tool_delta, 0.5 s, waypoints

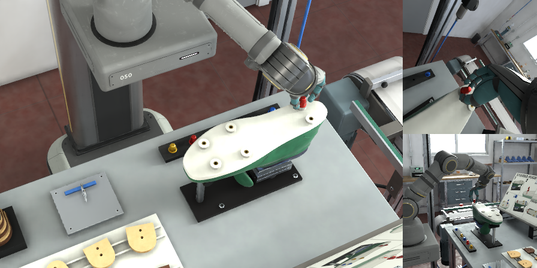R 248 1017 819, 0 100 0, 73 0 68, 22, tips 12 22 104, 20 57 105, 5 56 105. Base. Camera 1223, 4 81 58, 100 -5 0

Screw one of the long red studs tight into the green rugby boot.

R500499501500500500492t501504500i500495500m500495500 B500500500
